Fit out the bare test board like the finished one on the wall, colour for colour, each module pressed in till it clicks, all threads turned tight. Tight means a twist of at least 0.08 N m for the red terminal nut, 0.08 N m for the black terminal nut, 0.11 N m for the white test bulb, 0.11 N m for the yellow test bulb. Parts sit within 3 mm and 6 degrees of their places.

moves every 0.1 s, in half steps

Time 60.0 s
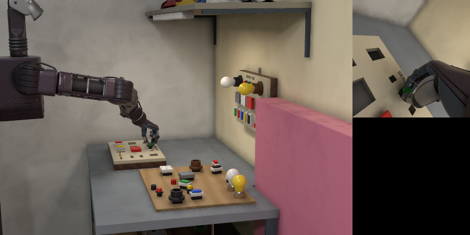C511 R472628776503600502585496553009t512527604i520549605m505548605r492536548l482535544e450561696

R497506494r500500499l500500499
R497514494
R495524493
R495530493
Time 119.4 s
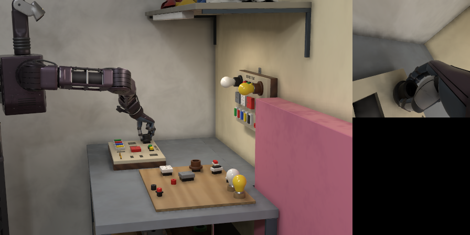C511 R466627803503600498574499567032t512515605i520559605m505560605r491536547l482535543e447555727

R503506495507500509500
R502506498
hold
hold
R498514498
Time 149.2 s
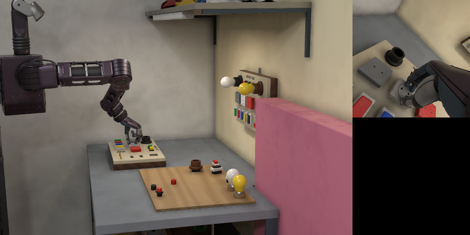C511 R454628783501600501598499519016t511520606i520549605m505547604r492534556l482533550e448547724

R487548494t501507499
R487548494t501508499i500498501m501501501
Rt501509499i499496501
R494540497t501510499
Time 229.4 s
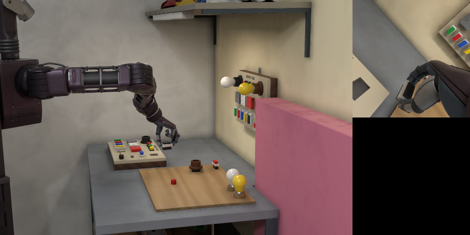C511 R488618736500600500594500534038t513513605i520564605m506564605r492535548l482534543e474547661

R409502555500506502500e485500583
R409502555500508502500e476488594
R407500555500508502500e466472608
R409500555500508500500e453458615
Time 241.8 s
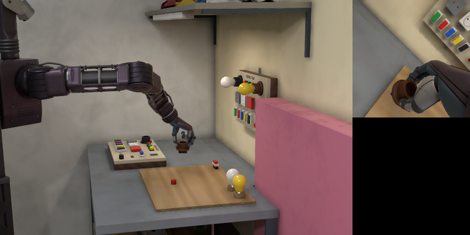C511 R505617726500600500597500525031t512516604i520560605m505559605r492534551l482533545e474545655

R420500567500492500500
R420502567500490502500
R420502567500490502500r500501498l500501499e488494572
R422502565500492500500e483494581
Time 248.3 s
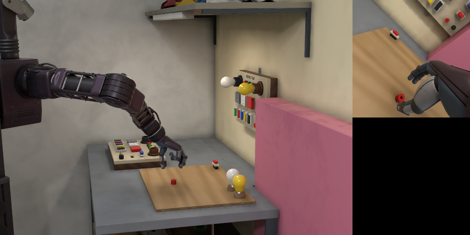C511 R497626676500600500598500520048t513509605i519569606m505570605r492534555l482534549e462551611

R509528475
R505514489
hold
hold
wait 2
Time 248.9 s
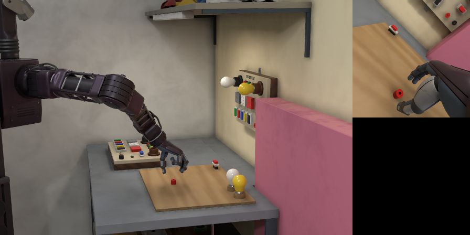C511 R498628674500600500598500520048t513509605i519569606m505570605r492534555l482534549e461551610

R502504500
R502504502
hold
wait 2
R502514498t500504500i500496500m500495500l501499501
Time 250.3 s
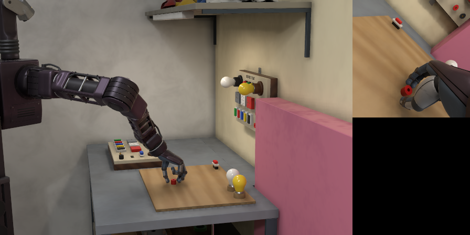C511 R498637674500600500598500520024t513520605i519556606m505557605r492534555l482533550e464554614

Rt500505500i500494500m500495500
Rt500505500i500494500m500495500
Rt500505500i500494500m500495500
Rt500503500i500495500m500495500
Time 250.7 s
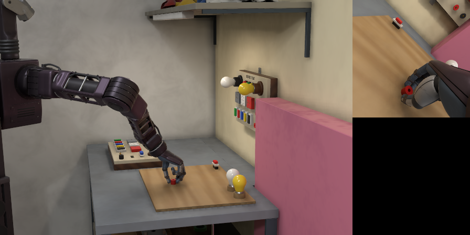C511 R498637674500600500598500520014t513524605i520550606m505551605r492534555l482533550e464554614

Rt500502500i500498500m500499500
Rt501507498i500496498m500499499
R502498498t501512497i499495498m500497498r500500498l500500498
R502488498t501513496i499494497m500495497
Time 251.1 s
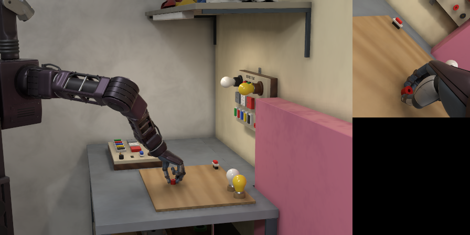C511 R498637674500600500598500520012t512525605i520549606m505551605r492534555l482533550e464554614

R502468500500498500500i499493498m500494498r500500497l501500498
R499448504500492500500l501500498
R485436522500480502500r500500498
R467436543500466502500m499494497r500500498l500500498
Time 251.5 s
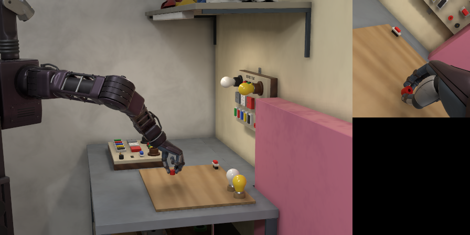C511 R497627676500600500597500526011t512525604i521548606m506550606r492534552l483533547e461552610

R452456565500456500500
R442480579500450500500t502512497r500500498l500500498
R437496585500446500500
R435502588500444502500r500500498l500501498
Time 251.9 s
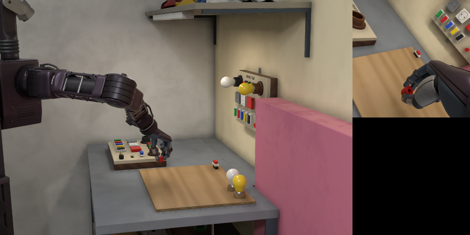C511 R485620692500600500582500557011t512525605i521548606m505550605r492533550l482533545e463552614

R435504588502446502500e535494568
R435502588502446502500
R435500586500446500500
R435502584500446500500t502512497m500495498r500501499l500501499
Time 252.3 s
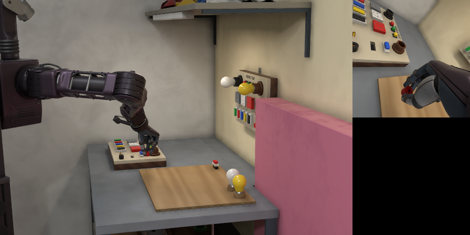C511 R471620710500600500554500584011t512525605i521548606m505550605r492533549l482534544e469551627

R435502586502446502500
R437502585502448502500e522488602
R437502585500448500500
R437500585500446500500t503512497r499501499
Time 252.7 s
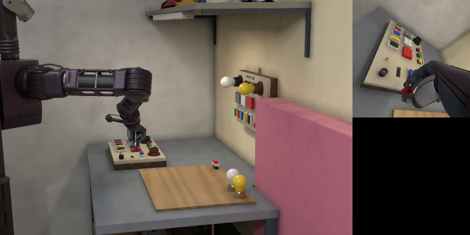C511 R458620728500600500519500598011t513525605i521548606m505550605r492534548l482535543e474549645

R437500583500448502500
R440502577502452502500
R455514559502462500500e487486599
R471524538502474500500e486494577
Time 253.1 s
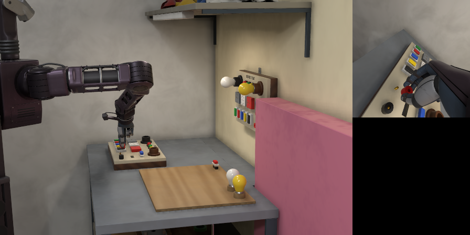C511 R445621745500600500485500599011t513525605i521548606m505550605r491535547l482535543e473545665

R486520518e490502548
R496508503500496500500e495504523
hold
hold
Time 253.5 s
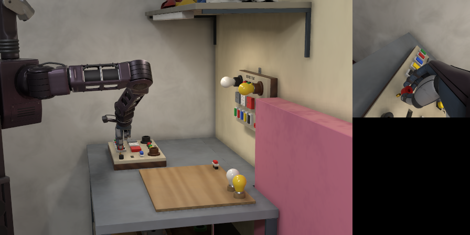C511 R443623747500600500479500598011t513525605i521548606m505550605r491535547l482535543e472545670

R501508494
R499516492
R499516492t501512496i498493497r500501500
R499514494
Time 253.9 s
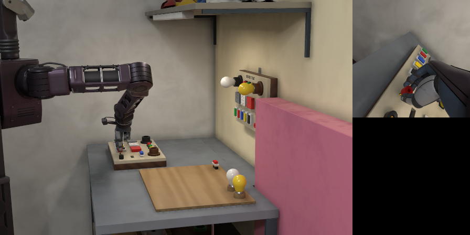C511 R443626746500600500479500598011t513525605i521548606m505550605r491535547l482535543e472547669

R501514496
R502514498
R502510498
hold
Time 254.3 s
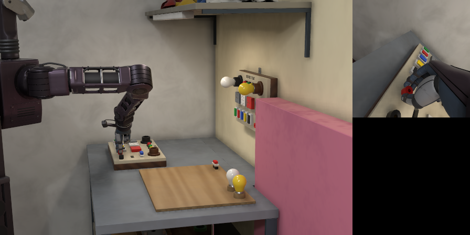C511 R443628746500600500479500598011t513525604i520548605m505550605r491536547l482535543e472549669

hold
hold
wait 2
R501500496
hold
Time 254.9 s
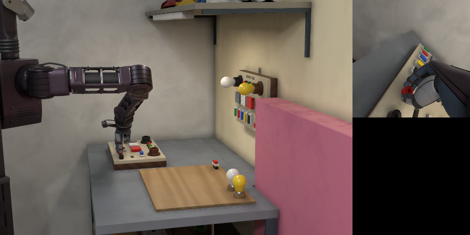C511 R443628746500600500479500598011t513525604i521548605m505550605r491536547l482535543e472549669

hold
hold
R502502498
R502506498
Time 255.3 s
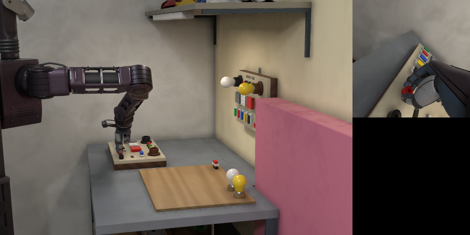C511 R443628746500600500479500598011t513525604i521548605m505550605r491536547l482535543e472549669

R501508496
R501510496500504502500
R502508498500518502500
R502504498500540500500
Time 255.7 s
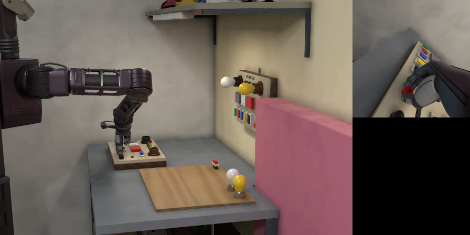C511 R443629746499600500487500599011t513526604i521548605m505550605r491536547l482535543e472552668

R503502495500568500500
R504504497500590500500e488562516
R506502497502602500500
R504502497502598498500
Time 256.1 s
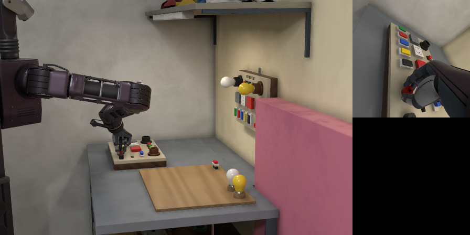C511 R443629746499600500548500588011t513526604i521548605m505550605r491536547l482535543e471564668

R503502495502564498500
hold
R503502495500504500500
hold
hold
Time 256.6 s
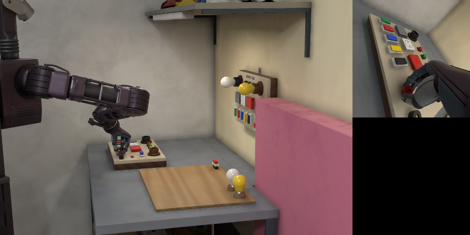C511 R443629746499600501564500577011t513526604i521548605m505550605r491536547l482535543e469568672

Rt501508498i498494498m500496498
R504500497500496500500t500503499i499498499m500498499
R503500495498474500500t500499500i500501500m500501500e503484506
R501500496496446501500t500497500i500503500m500503500
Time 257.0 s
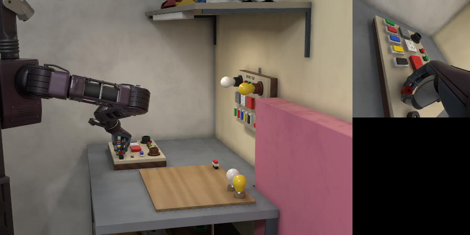C511 R443629746499600500554501584014t514524604i521550606m505551605r491536547l482535543e469567671

R501500496492416501500t500496500i500505500m500505500e511452494
R499502496488398504500t499492500i500511499m500509500r500500503l500500502
R500500498490402503500t499496500i500511499m500507500r500499503l500499503
R498498500494416501500i499508499m500504500r500498506l501498505e496430543
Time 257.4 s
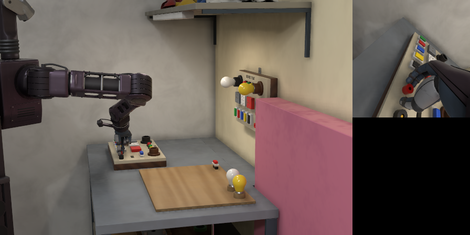C511 R443630745500600492492508599030t513518604i521561605m505560605r491535550l482534545e472556668

R498498500494424499500i499501500r500500503l500499503
R502498502494430497500t500501500i499498500r500500503l500500503e489458550
R502500502495434497500i500497501l500500501e492514527
R498500498496432499500r500500502l501499502e494548515
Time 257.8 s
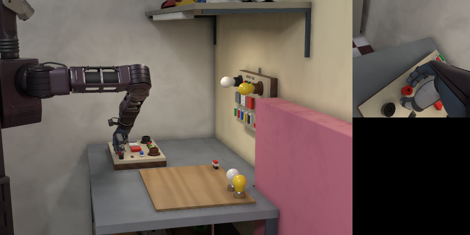C511 R443629746507599490446513583029t513519604i520560605m505560605r491534554l482533548e471549675

R499500494494420497500l501500501
R497500494493402493500r500500501l500500501
R495502497495390491500l500500501
R497502496497388490500r500499501
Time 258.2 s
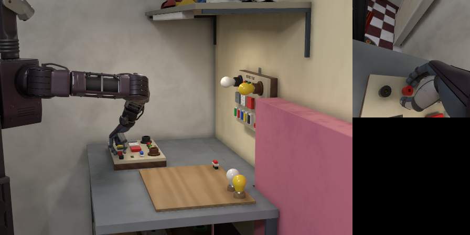C511 R443629746518598494406519529028t513519604i520560606m505560605r491534555l482533550e468558680

R499502494499386490500e469498567
R501502492501388494500e467484571
R501502492502388498500e463462572
R503502494500388498500e456450577
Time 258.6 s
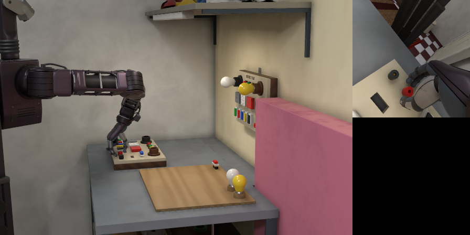C511 R443629745519598511415522453028t513519604i520560606m505560605r492534556l482533550e463555692

R503500494500386498500e453450573
R503500494500388500500e459466558
R503500495500416500500
R503502495500460500500
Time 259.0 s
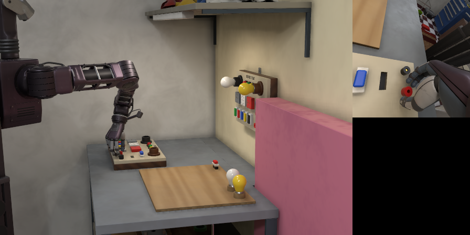C511 R443629745508597521462522410028t513519604i520560606m505560605r492534556l482533550e457548701

R501502496500490500500
hold
hold
hold
R500504498502504500500t500507500i500492500m500493500
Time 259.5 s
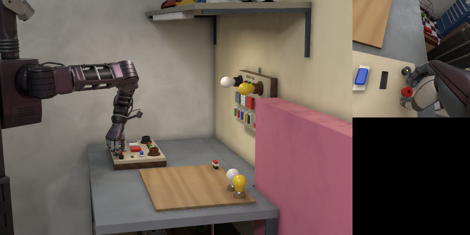C511 R443629745508597521463522410028t513519604i520559606m505560605r492534556l482533550e457548701

R498504500502506500500t500512500i500488500m500488500
R498504498500508500500t500502500i500497500m500499500
R498502498500512500500t501507497i499497498m500499498r500500499l500500499
R497502496500528500500t501515495i499495497m500497497r500500497l501500498
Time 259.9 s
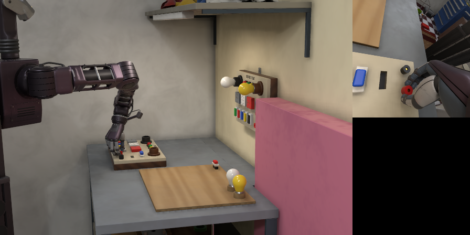C511 R443629746510597521457523413015t513525604i520552605m505554604r492534555l482533550e457548701

R498500498500548500500t502520493i499492497m500492497e497498505
R497500496500578500500t502518494m500494498l501500498
R496500499502604500500t503519493i498492497m499493498r500500498l501500498e514498484
R496502499502616502500i498492497r500500498
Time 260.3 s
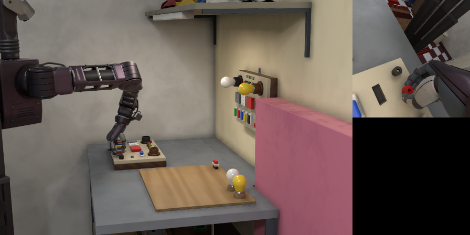C511 R443630746520597511415523453012t512526604i520550604m505552604r492534552l483533547e460548698

R496500501502620502500r500500498l500500498
R496500503500618502500m500493497r500500498l500500498
R498500502500618502500e518490469
R500500502500620500500i499493498r500500498l500501498e515486474
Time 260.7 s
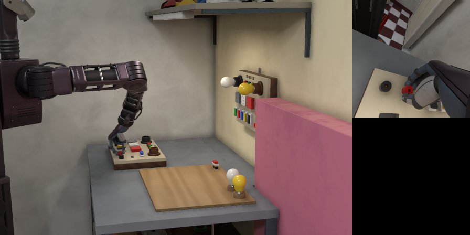C511 R443630746522597492408523533012t512526604i520550604m505552604r492533550l482533545e465547688

R500500502502618500500
R500500502502604502500
R500502502502590502500r500501499l500501499
R500500502500580500500e457422556
